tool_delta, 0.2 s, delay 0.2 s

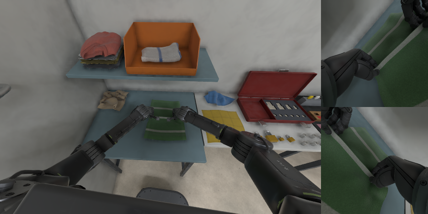R 98 661 447, 0 100 0, -11 0 99, 3, tips 13 35 102, 18 49 105, 3 50 105, -11 47 102, -23 47 92. L -63 662 458, 0 100 1, -17 1 -98, 3, tips 13 -35 103, 18 -50 105, 3 -51 104, -11 -46 102, -23 -48 92. Base. Head 7 50. Camera 1456, 0 77 64, 100 0 0

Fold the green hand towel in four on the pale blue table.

R499499468493500498497t501512495i500492498m500497499r500499500l500500500 L500506470507500500497t501488495i500509497m500504499r500500500l500499500 B500500500 E500500
